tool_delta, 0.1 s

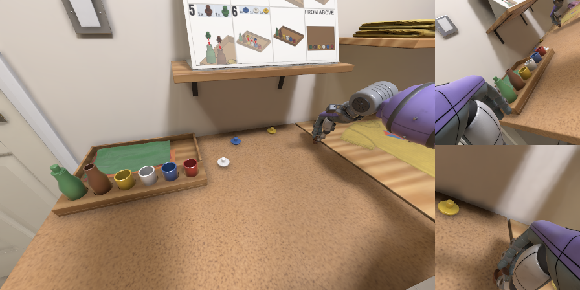R 392 325 501, -2 100 4, 15 -4 99, 5, tips 15 36 124, 24 57 125, 6 54 125, -10 41 57. L -455 273 70, 16 94 30, -44 34 -83, 51, tips 15 -14 124, 21 -80 125, 4 -80 125, -13 -81 122. Base. Head -17 36. Camera 371, 0 59 81, 100 0 0

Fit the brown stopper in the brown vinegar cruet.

R514487479499501498495t501511497i498494498m500496498r500500500 L500500500500500500499t500500500i500501500m500501500r500501500 B500500500
